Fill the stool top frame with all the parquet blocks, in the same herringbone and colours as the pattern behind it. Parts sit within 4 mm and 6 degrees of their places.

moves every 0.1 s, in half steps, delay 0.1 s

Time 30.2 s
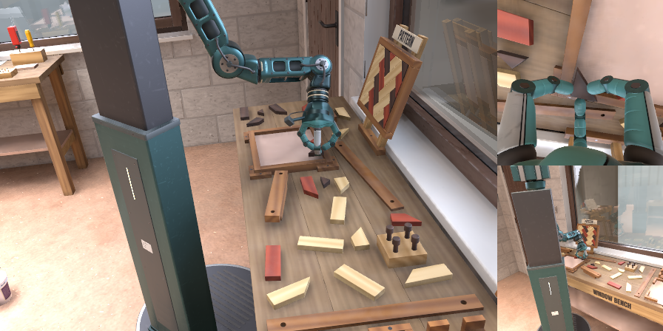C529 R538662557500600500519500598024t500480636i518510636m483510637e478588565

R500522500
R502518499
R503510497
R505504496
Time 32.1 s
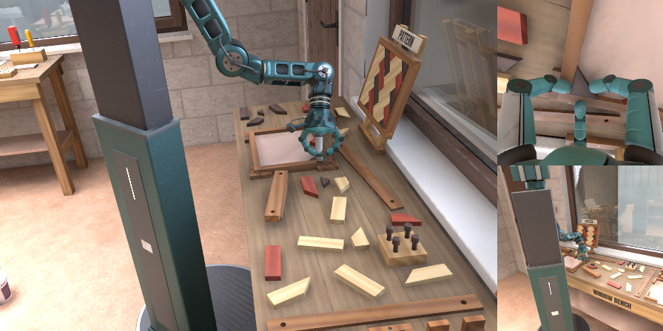C529 R539666557500600501519499598033t500475636i521512637m478512636e480587566

hold
R501486498
R502470493500498500500
R505454482500496500500
R509446464500492500500t500497500i502501500m498501500
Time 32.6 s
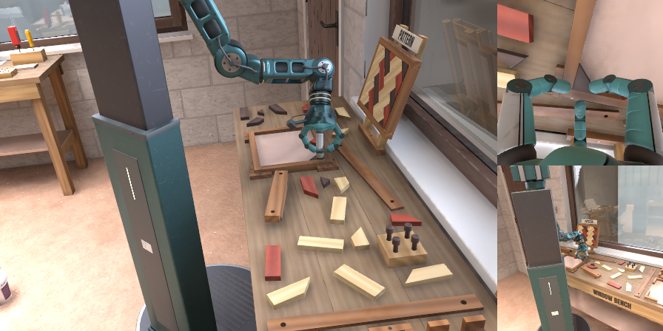C529 R540662556500600501518499598033t500475636i521512637m478512636e479588565

R518448437500484500500t500492501i507504501m493504501
R525456412498480501500t500491502i508505502m493504502
R531474396498476501500t500494502m494503502
R530494392500476500500
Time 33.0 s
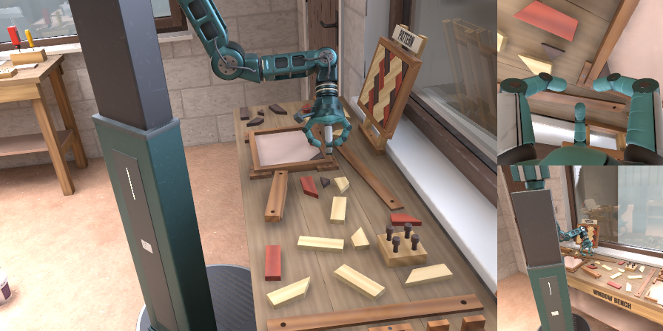C529 R544652541500600500507500600047t500467638i527516638m473516638e479588561

R527518403500478500500
R524534421498482499500
R514542446498486499500
R508542469499492498500
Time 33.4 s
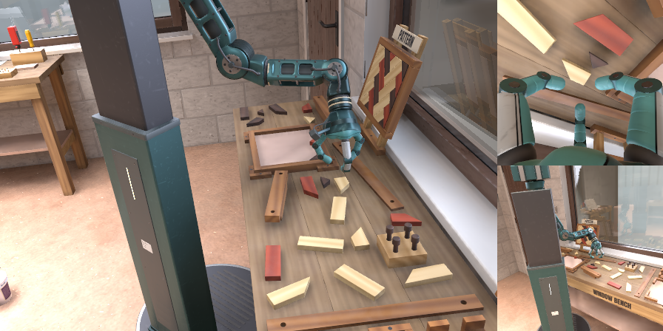C529 R549656522500600500492500600051t500466638i529517639m471517638e484586554

R505532488499496498500
R501520498
R501510502
hold
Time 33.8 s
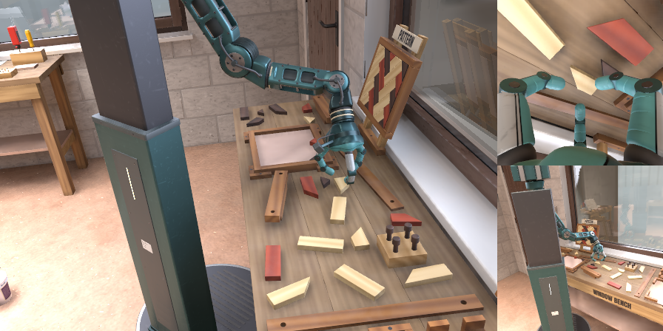C529 R550662520500600500489500599051t500466638i529517639m471517638e486584552

hold
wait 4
R499506498
R499516498
R499524498
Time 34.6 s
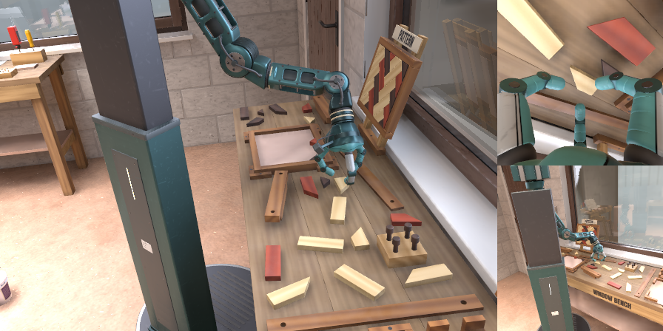C529 R550663520501600500489500599051t500466638i529517639m471517638e487584552

R499528498
R500526500
R500520500
R500512500
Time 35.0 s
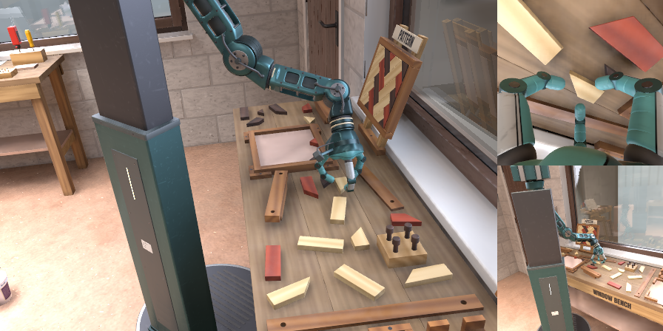C529 R550668519500600500489500599051t500466638i529517639m471517638e489582551

R498508501t500504498i498499498m502499498
Rt500506498i496498498m504498498
Ri496498498
Rt500502499i496498499m503498499
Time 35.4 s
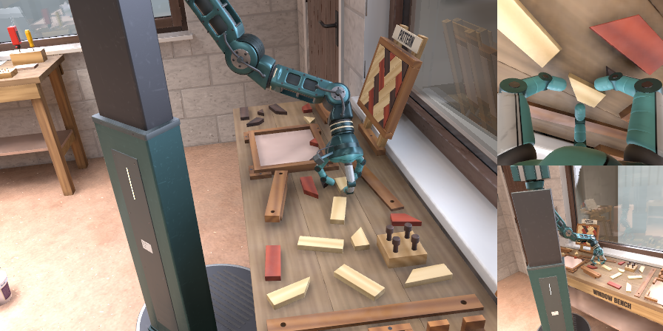C529 R550670519500600500489500599046t500470637i528516637m472516637e490582551

R500500500i495497500m505497500
hold
Rt500501500i500500499m500500499
Rt500504499i498499498m502499498
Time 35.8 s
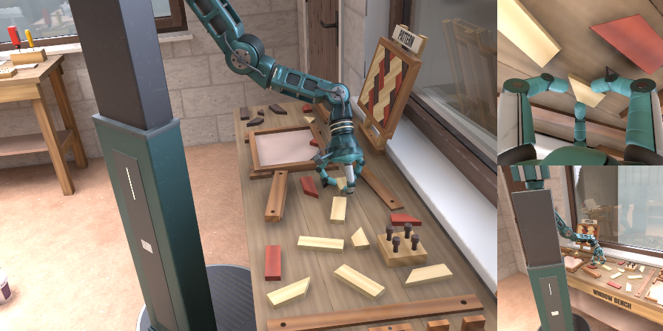C529 R550670519501600500489500599039t500472636i523514637m476514637e490582551

hold
hold
hold
hold
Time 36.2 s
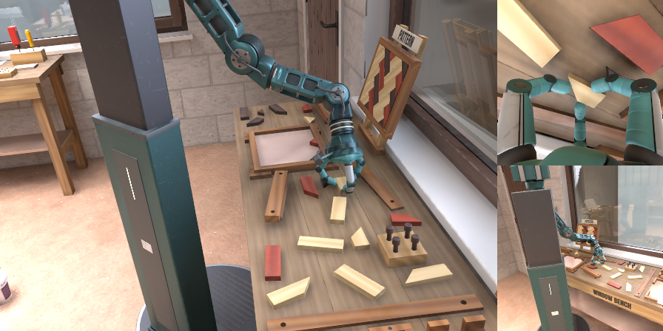C529 R550670519501600500489500599036t500475635i524514636m476514636e490582551

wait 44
R500498500
R500490500
R501480502500498500500
R498466509501496502500
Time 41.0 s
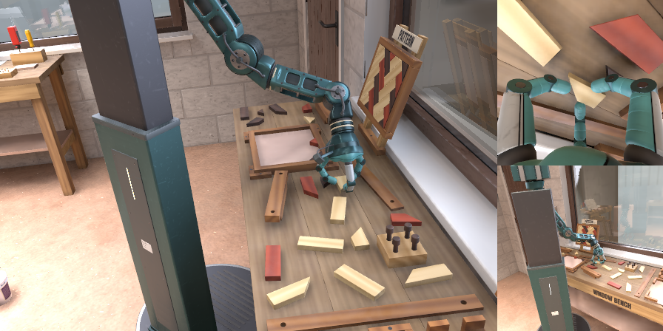C529 R550669519501600500489500599036t500475635i524514636m476514636e490582551

R495454518500492500500
R490442540500484500500
R484436563500476500500
R482444584500468500500
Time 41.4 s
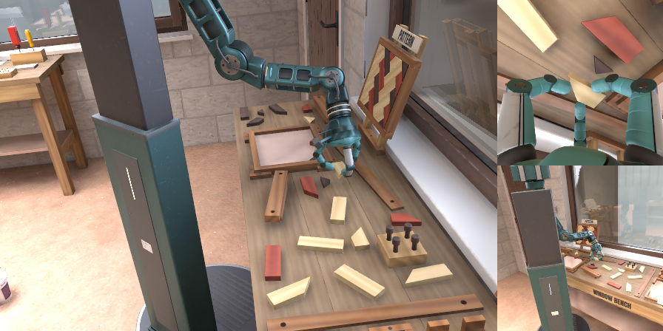C529 R548658525500600500480500598036t500475635i524514636m476514636e483586554

R477458596501462502500
R477472604501458502500
R477482604500458500500
R476494606502458499500
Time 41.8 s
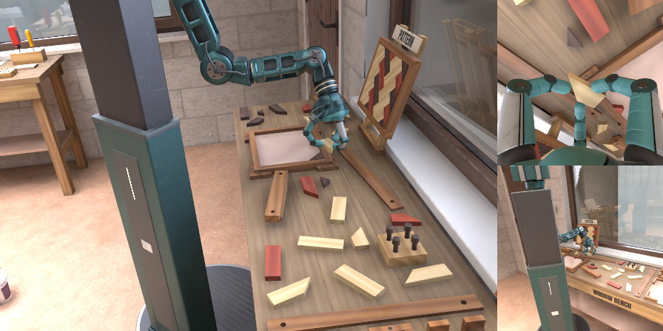C529 R544650545500600499454501589036t500475635i524514636m476514636e471590561

R477504604502458501500
R479516595501462502500
R481524582500468500500
R486532560502476499500
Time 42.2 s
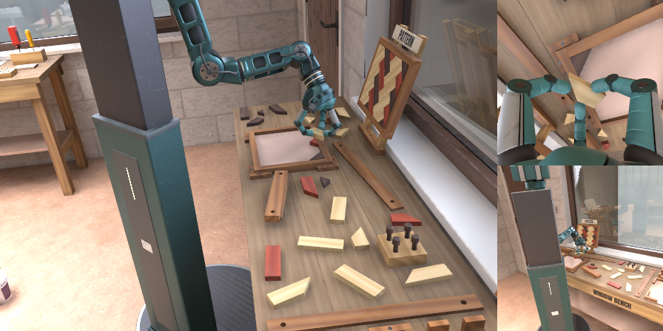C529 R539651566500600499431501573036t500475635i524514636m476514636e463592564

R492532540502484499500
R497526519502492499500
R500516506
R500508500
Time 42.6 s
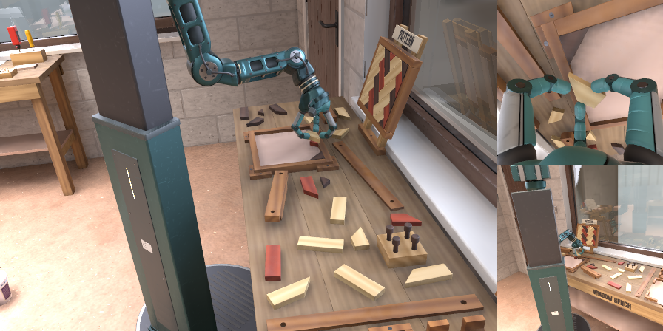C529 R537657573500600500424500565036t500475635i524514636m476514636e461592565

hold
R500500500
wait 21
R500506500499498498500
R501512502499498496500
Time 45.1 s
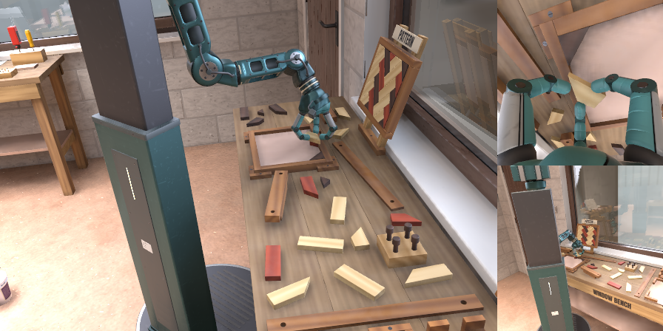C529 R537658573500600500424500565036t500475635i524514636m476514636e461592565

R499516502499498496500
R500518500
R500516500499500498500
R500514500
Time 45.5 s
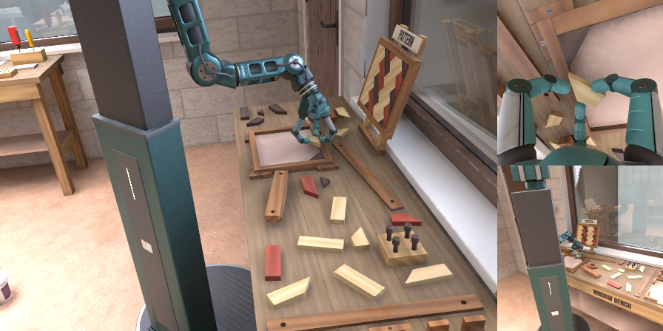C529 R538662573503600499423502564036t500475635i524514636m476514636e461592565

R500516500
R500518500
R502514501
R502510501
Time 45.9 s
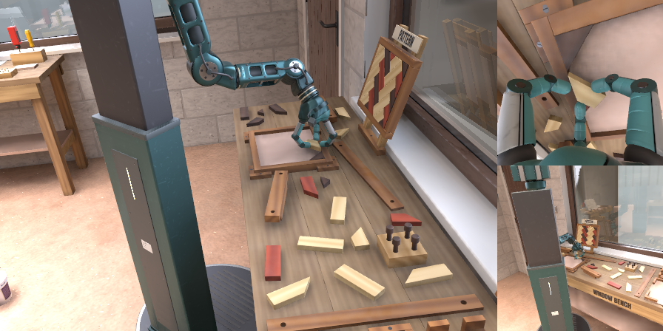C529 R538665573503600499423503564036t500475635i524514636m476514636e461592565

R504504501
R506502500
hold
hold
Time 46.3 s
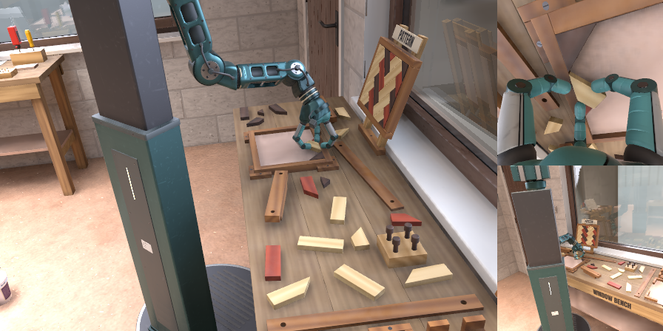C529 R539666574503600499423503564036t500475635i524514636m476514636e462592566

Rt500498501i499499500m501500500
Rt500495502i502501501m498501501
Rt500492502i504503501m495503501
hold
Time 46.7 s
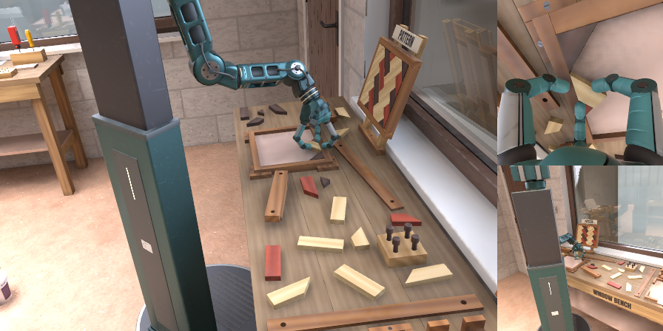C529 R539666574503600499423503564039t500472636i524514637m476514636e463592566

Rm495503501
Rm496502501
hold
Rm497502502
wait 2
R499486502500498500500
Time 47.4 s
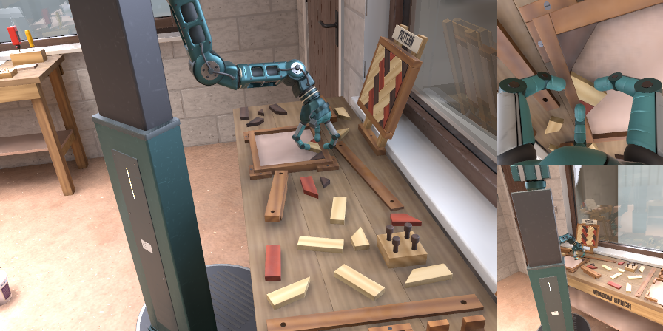C529 R539666574503600499423503564049t500467637i528516637m471517636e462592566

R498472509500496500500
R494456524500488500500m501500500
R488448545498478501500t500499501i501501501m501499500
R478446570498462501500
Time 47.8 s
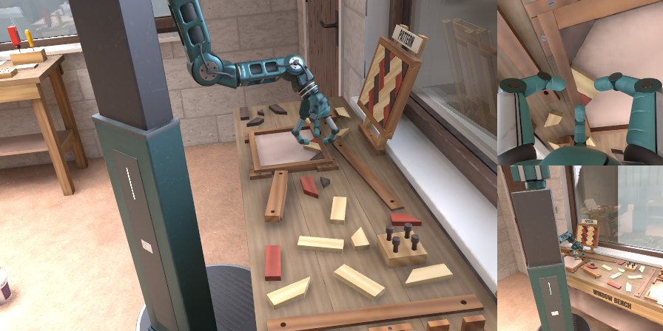C529 R538661576503600500421503561050t500467637i528516637m469518638e461592565

R472450593499450502500i501501501
R470460608499444502500
R470470614501442502500
R470480614501440502500
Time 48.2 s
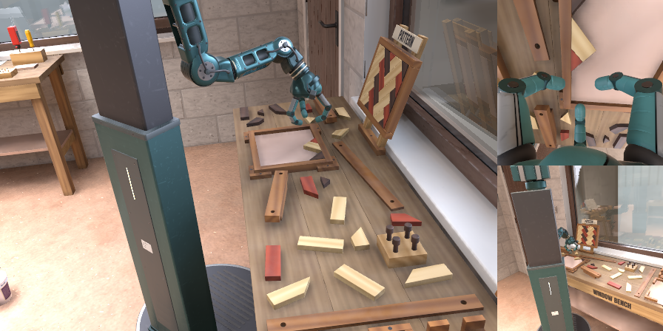C529 R533650594503600499405503533051t500466638i529517638m471517638e458592566

R470486616501440502500
R468494617501440502500
R468500617501440504500
R468506617501440504500
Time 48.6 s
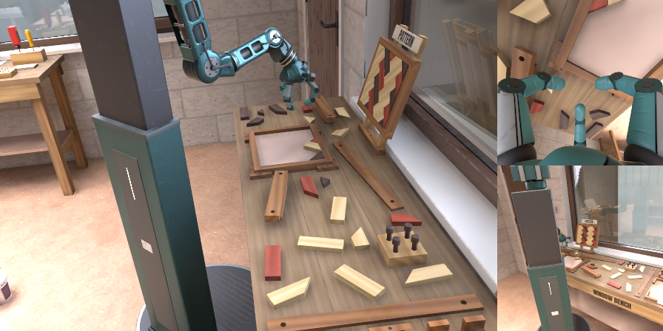C529 R526647618502600499401502490051t500466638i529517638m471517638e459592571

R468510617501440502500
R470520614502440501500
R471526612502442501500
R474536599502448501500
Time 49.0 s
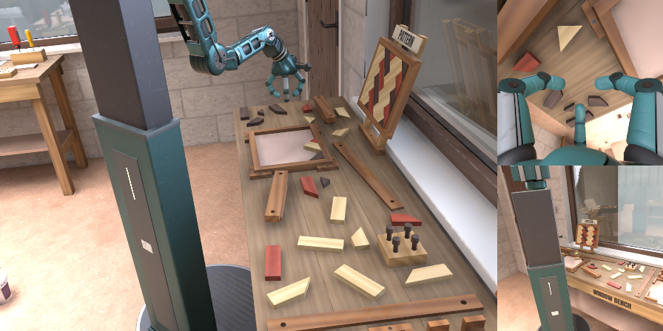C529 R519649642501600499414501448051t500466638i529517638m471517638e464590580

R478542583502458501500
R485544556502470501500
R491540534502482501500
R496532514
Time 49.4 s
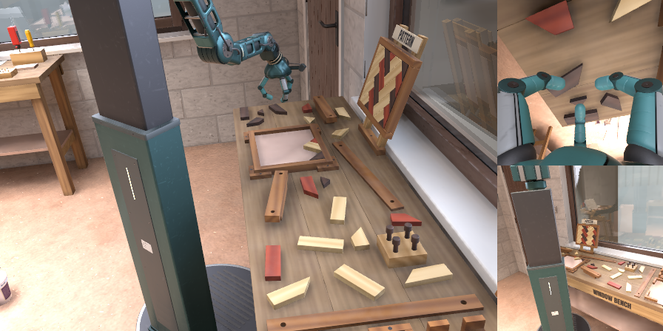C529 R514657660501600500435500424051t500466638i529517638m471517638e468585592

R499520504
R500508500500500500500
R502502499
hold
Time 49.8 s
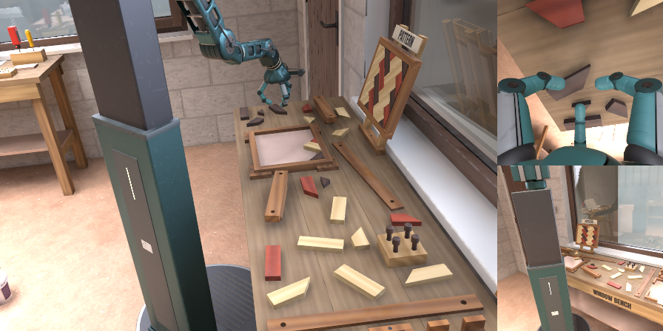C529 R514662661500600500437500422051t500466638i529517638m471517638e470584594

hold
hold
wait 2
R499508498
R501516498500498500500
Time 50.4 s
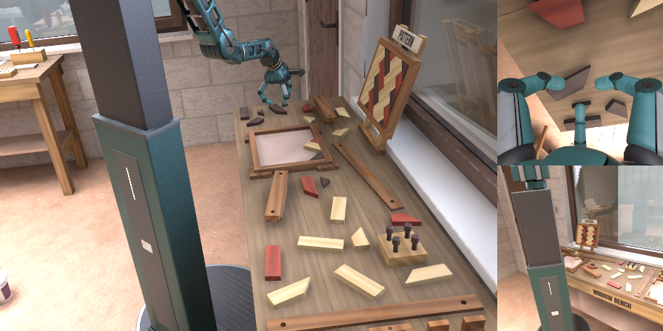C529 R514662661500600500437500422051t500466638i529517638m471517638e470584594

R501524498
R502528499
R502526499
R502520499
